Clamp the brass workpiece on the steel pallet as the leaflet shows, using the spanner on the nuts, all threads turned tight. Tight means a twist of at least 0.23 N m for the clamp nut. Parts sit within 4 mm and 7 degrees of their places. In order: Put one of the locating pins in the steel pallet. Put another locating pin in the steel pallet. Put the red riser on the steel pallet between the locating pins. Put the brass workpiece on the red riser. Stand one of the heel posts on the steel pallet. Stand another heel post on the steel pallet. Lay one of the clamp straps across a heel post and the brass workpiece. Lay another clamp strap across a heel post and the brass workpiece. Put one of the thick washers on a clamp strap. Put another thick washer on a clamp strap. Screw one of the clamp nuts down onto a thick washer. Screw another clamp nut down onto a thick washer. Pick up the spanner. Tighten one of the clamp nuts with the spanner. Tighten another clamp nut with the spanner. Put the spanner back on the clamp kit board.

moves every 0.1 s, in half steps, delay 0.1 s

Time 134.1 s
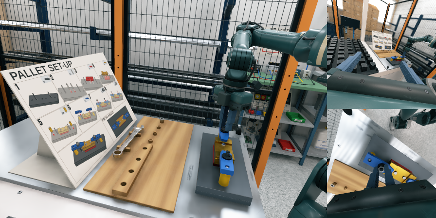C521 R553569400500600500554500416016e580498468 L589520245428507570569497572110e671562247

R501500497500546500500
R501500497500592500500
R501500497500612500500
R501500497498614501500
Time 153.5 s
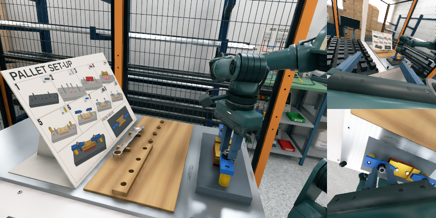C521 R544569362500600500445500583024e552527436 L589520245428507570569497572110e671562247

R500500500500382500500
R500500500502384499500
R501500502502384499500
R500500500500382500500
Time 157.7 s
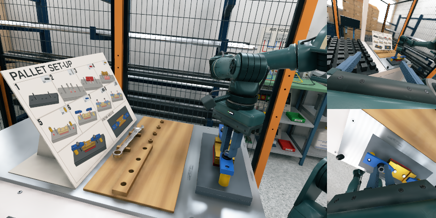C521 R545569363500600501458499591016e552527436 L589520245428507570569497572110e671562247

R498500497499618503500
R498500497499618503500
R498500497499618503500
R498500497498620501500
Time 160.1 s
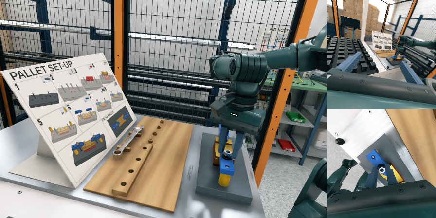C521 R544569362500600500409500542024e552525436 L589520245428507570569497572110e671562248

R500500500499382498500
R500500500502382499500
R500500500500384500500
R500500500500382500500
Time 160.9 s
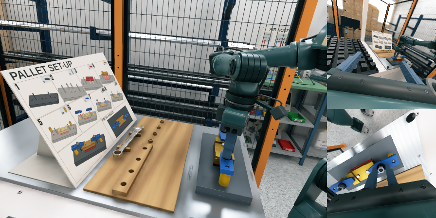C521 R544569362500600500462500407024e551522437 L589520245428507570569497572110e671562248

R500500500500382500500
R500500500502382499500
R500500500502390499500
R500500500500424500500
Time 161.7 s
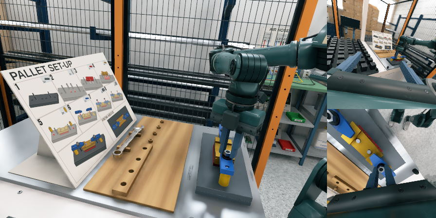C521 R544569363500600500575500434017e551521437 L589520245428507570569497572110e671562248

hold
R502500499500500500495
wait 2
R502500499500548500500e498496501
R502500499500596500500
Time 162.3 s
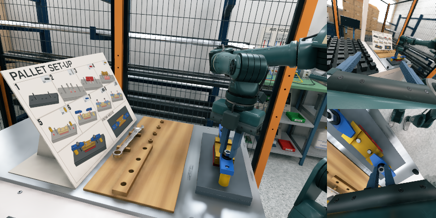C521 R544569363500600500573500432016e551521437 L589520245428507570569497572110e671562248

R502500499498616501500
R502500499498618501500
R501500497498620501500
R501500497498620501500
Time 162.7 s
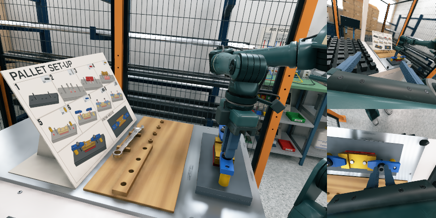C521 R544569363500600500498500400016e551521437 L589520245428507570569497572110e671562247

R501500497498618501500
R501500497498620501500
R502500496498618501500
R502500496498618501500
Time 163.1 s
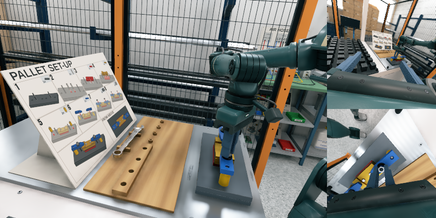C521 R544569363500600501423501436016e551523437 L589520245428507570569497572110e671562247

R500500496498620501500e500502500
R500500496498620501500
R500500496499620503500
R500500496499620503500
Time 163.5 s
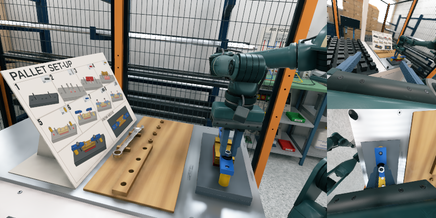C521 R544570363501600501401501516016e552524437 L589520245428507570569497572110e671562247

R500500496499620503500
R500500496499618503500
R498500497499618503500
R498500497499620503500
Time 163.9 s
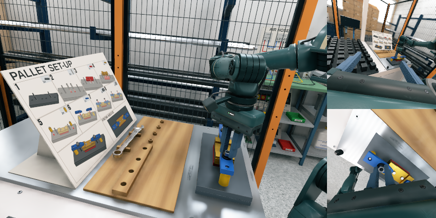C521 R545570363501600501458500591016e552527436 L589520245428507570569497572110e671562247

R498500497499618503500
R498500497499620503500
R498500497499620503500
R498500497499618503500
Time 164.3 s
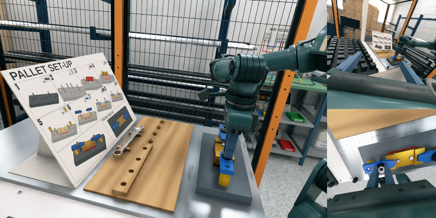C521 R545570363501600500532499595016e553529436 L589520245428507570569497572110e671562247

R498500497499618503500
R499500498499612503500e502506499
R499498498498580501500
R499498498498542501510
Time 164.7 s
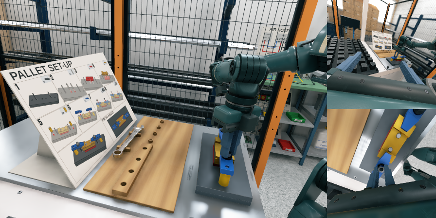C521 R544570363500600500592500538016e553531435 L589520245428507569569497572110e671562247

R499498498498516501508
hold
R500500500500500500500
R500502500500492500500
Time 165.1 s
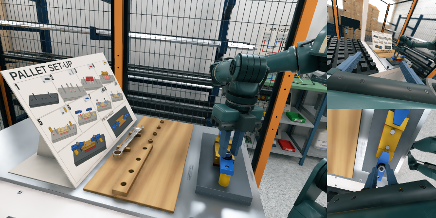C521 R544569362500600500595500531024e553531435 L589520245428507569569497572110e671562247

R500502500500452500500
R500500500502408499500
R500500500502388499500
R500500500500384500500
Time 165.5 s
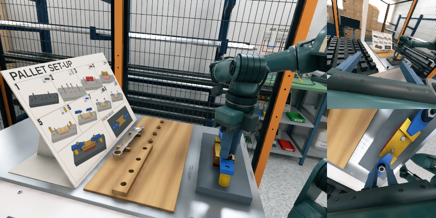C521 R544570362500600500564500577024e553530435 L589520245428507570569497572110e671562247

R498500501500382500500
R501500502500382500500
R500500500500382500500
R500500500500384500500
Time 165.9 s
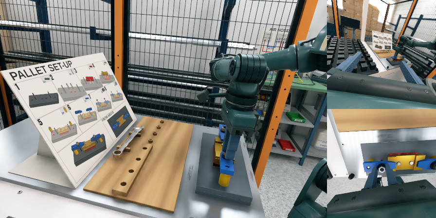C521 R544570362500600500484500599024e552528436 L589520245428507570569497572110e671562247

R500500500502384499500
R500500500502384499500
R500498500500382500500
R500500500500382500500
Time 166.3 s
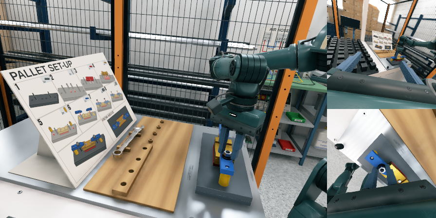C521 R544570362500600500421500561024e552526436 L589520245428507570569497572110e671562247

R500500500502384499500
R500500500502382499500
R500500500499382498500
R500500500499384498500
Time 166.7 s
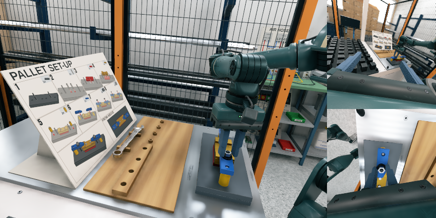C521 R544570362500600500402500479024e552525436 L589520245428507570569497572110e671562247

R500500500500384500500
R500500500500384500500e497486499
R500500500502382499500
R498500501502384499500
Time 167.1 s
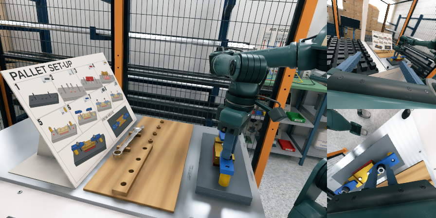C521 R544570362500600500452500412024e551523437 L589520245428507570569497572110e671562247

R500500500500384500500
R500500500500382500500
R500500500502382499500
R500500500502390499500
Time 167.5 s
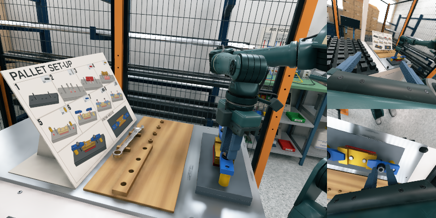C521 R544570362500600500535500406024e551521437 L589520245428507570569497572110e671562247

R500500500500422500500
R500500500500460500488
R500500500500486500500
R500500500
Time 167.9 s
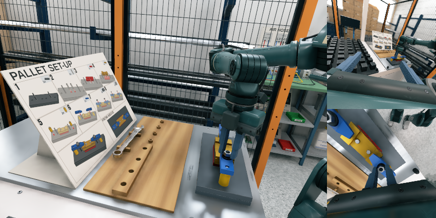C521 R544570363500600500575500434018e551520437 L589520245428507570569497572110e671562247

hold
hold
R502500499500500500495
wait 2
R502500499500548500500
R502500499500596500500
R502500499498616501500
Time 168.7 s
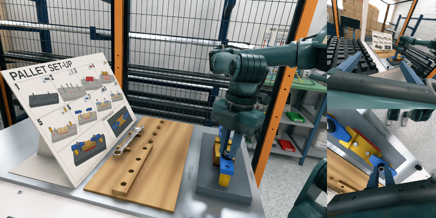C521 R544570363500600500558500419017e551520437 L589520245428507570569497572110e671562247

R502500499498618501500
R502500499498618501500e501502502
R501500497498618501500
R502500496498618501500
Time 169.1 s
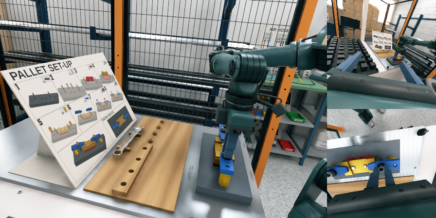C521 R544570363500600501477501403017e551522437 L589520245428507570569497572110e671562247

R502500496498618501500
R502500496498620501500
R502500496498620501500
R501500495497618502500
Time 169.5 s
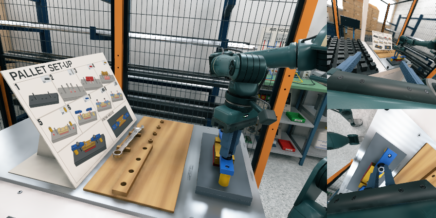C521 R544570363500600501407501464016e551524437 L589520245428507570569497572110e671562247

R500500496497618502500
R500500496497620502500
R500500496498620501500e501504497
R500500496498618501500
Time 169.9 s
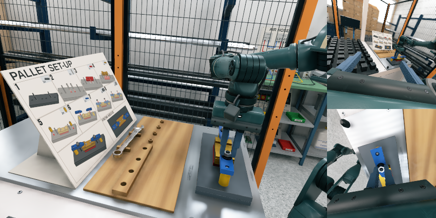C521 R544570363501600501412500548016e552525437 L589520245428507570569497572110e671562247

R499500494499618503500
R497500495499618503500
R498500497499620503500
R498500497499620503500
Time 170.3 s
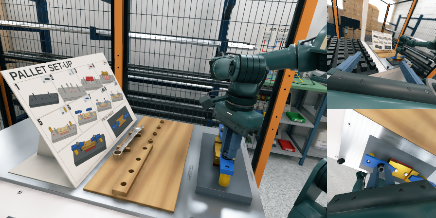C521 R545570363501600501468500595017e552527436 L589520245428507570569497572110e671562247

R498500497499620503500
R498500497499618503500
R498500497499618503500
R498500497499620503500e502506499
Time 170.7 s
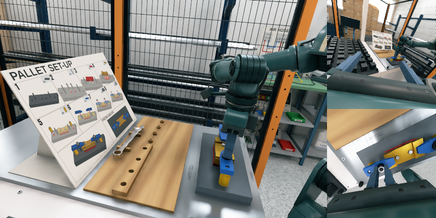C521 R545570363500600501560499580017e553530435 L589520245428507570569497572110e671562247

R499500498498614501500
R499500498498578501500
R499500498498540501510
R499500498498516501508
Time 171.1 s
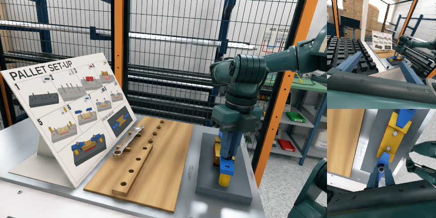C521 R544570363501600500593499536017e553531435 L589520245428507570569497572110e671562248

hold
hold
R498500501500492500500
R500500500500452500500
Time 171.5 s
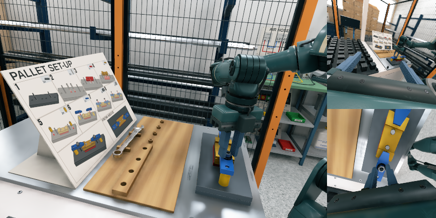C521 R544570362500600500595500532024e554531435 L589520245428507570569497572110e671562248

R500500500500408500500
R500500500500386500500
R500500500502384499500
R500500500502382499500
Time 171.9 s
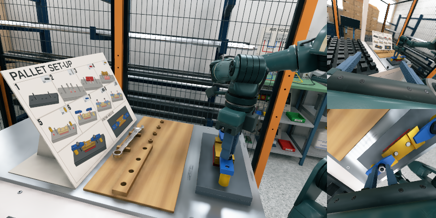C521 R544570362500600500555500583024e553530436 L589520245428507570569497572110e671562248

R500500500500384500500
R501500502500382500500
R500498500500382500500
R500498500500384500500
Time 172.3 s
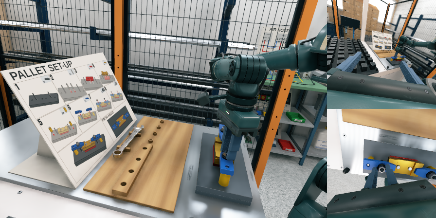C521 R544570363500600500472500596024e553528436 L589520245428507570569497572110e671562248

R500500500500384500500
R500500500500384500500
R500500500502382499500
R500500500502382499500
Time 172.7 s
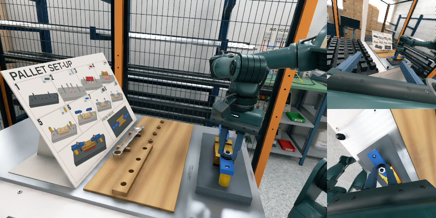C521 R544570363500600500405500532024e552525436 L589520245428507570569497572110e671562248

R500500500500382500500
R500500500499384498500
R500500500502382499500
R500500500502382499500
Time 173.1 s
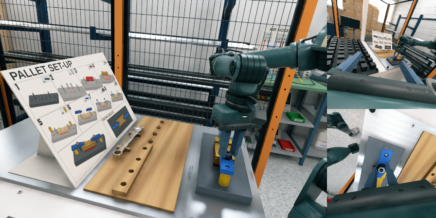C521 R544570362500600500409500459024e552524437 L589520245428507570569497572110e671562248

R500500500500384500500
R500500500499384498500
R500500500502382499500
R500500500502382499500
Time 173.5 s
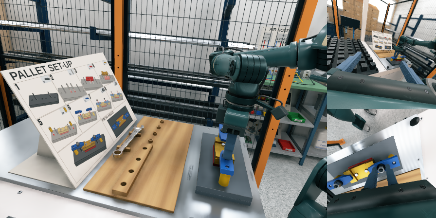C521 R544570362500600500472500404024e551523437 L589520245428507570569497572110e671562248

R500500500500382500500e498486504
R500500500500384500500
R500500500500390500500
R500500500502422499500
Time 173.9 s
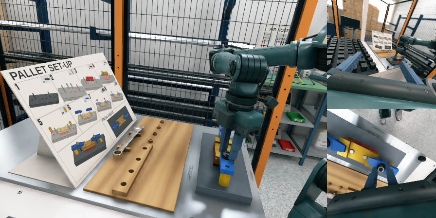C521 R544570362500600500554500416024e551520437 L589520245428507570569497572110e671562247

R498500501502460499488
R500500500500486500500
hold
hold
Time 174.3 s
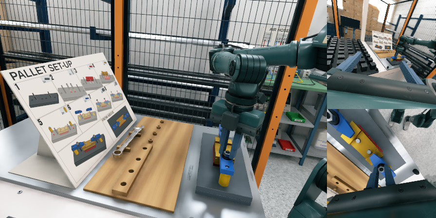C521 R544570363500600500575500434017e551520437 L589520245428507570569497572110e671562247

hold
R502500499500500500495
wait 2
R502500499500546500500
R502500499500592500500
R502500499498610501500
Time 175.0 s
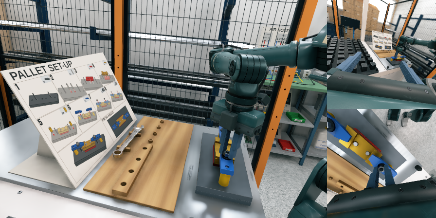C521 R544570363500600500551500414016e551521437 L589520245428507570569497572110e671562247

R502500499498612501500
R502500499498612501500
R503500498498612501500
R502500496498612501500
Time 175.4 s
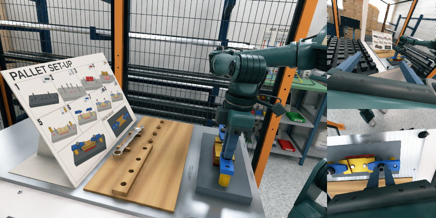C521 R544570363500600501482501402016e551522437 L589520245428507570569497572110e671562247

R502500496497612499500
R502500496497612499500e501502497
R502500496498614501500
R501500495498612501500
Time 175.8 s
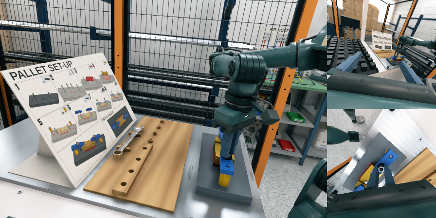C521 R544570363500600501411501454016e551523437 L589520245428507570569497572110e671562247

R501500495498612501500
R500500496497612502500
R500500496498614504500
R500500496499612503500
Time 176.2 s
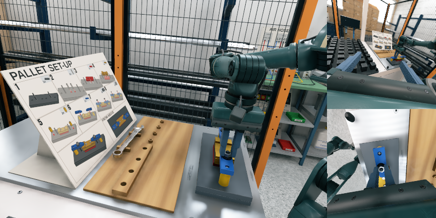C521 R544570363501600500406500533017e552525437 L589520245428507570569497572110e671562247

R499500494498612501500
R499500494498612501500
R497500495499614503500
R498500497499612503500e501504497
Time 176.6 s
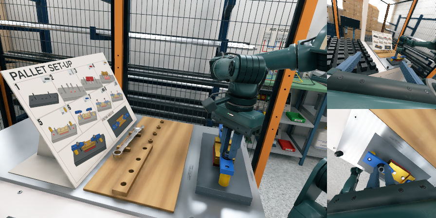C521 R545570363501600500450500587016e552527436 L589520245428507570569497572110e671562247

R498500497499608503500
R498500497499584503500
R498500497499554503500
R498500497498532501500
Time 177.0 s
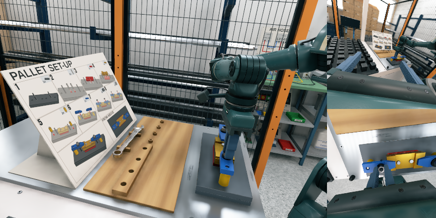C521 R545570363501600500515499599017e553528436 L589520245428507569569497572110e671562247

R498500497498522501500
R498500497498518501500
R498500497498516501500
R498500497498514501500
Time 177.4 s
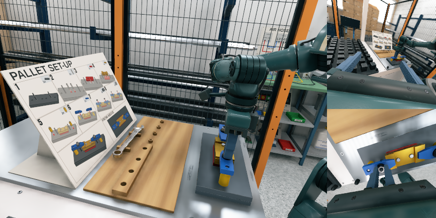C521 R545570363500600500531500595017e553529436 L589520245428507570569497572110e671562247

R498500497498514501500
R498500497498512501500
R498500497498508501500
R496500498498506501500
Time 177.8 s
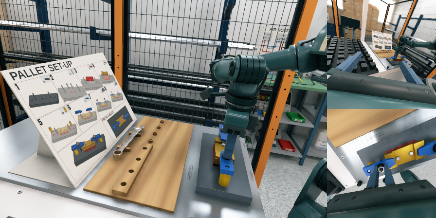C521 R545570363501600500538500593017e553529436 L589520245428507570569497572110e671562247

R496500498498506501500
R498500497498506501500
R498500497498506501500
R498500497500506500500
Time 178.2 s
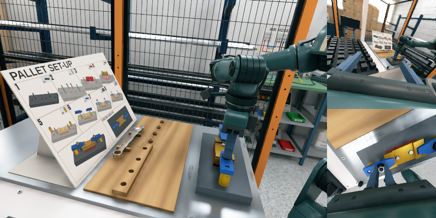C521 R545570363501600500540500592017e553529436 L589520245428507570569497572110e671562247

R496500498500506500500
R496500498498506501500
R496500498498506501500
R498500497498506501500
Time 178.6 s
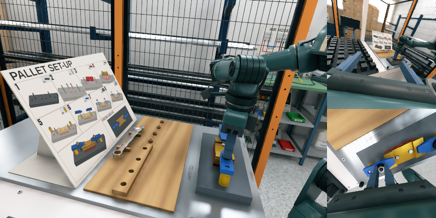C521 R545570363501600500543500590017e553529436 L589520245428507570569497572110e671562247

R498500497499508503500
hold
R496500498500506500500
R497500499500506500500
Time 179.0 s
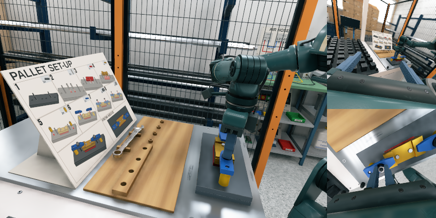C521 R545570363500600500547500588017e553529436 L589520245428507570569497572110e671562247

R497500499498508501500
R500500500500500500500
hold
hold
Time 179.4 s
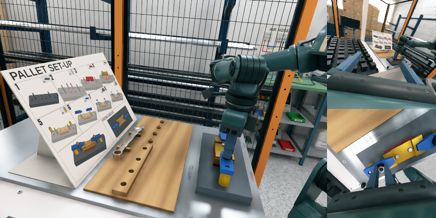C521 R545570363500600500548500588017e553529436 L589520245428507569569497572110e671562247

hold
hold
R500500500500500500513
hold
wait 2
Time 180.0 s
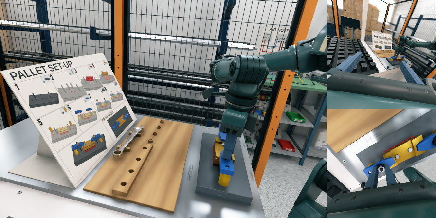C521 R545570363500600500548500588025e553529436 L589520245428507570569497572110e671562247

hold
hold
R500486500
R497470502500500500506
R478466514499508498500
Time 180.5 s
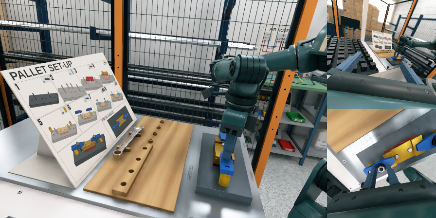C521 R545569363500600500548499588029e553529436 L589520245428507570569497572110e671562247

R458472531497520495500
R433488548495538491500
R414504559492554491500
R406514565489558490500
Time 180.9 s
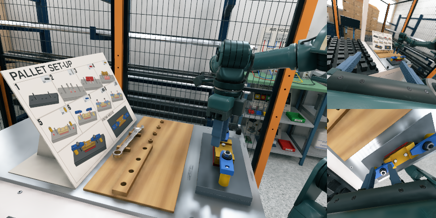C521 R536564369504600498560500580035e554525440 L589520245428507570569497572110e671562247

R402516567488558491500
R404516566489556493500
R404518566488556496500
R401518565487556498500
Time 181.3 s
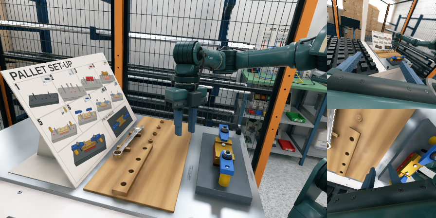C521 R516567382508599487588499548035e558523447 L589520245428507569569497572110e671562247

R400516566487556498500
R399516564487556498500
R400518563487556501500
R414520555488552503500
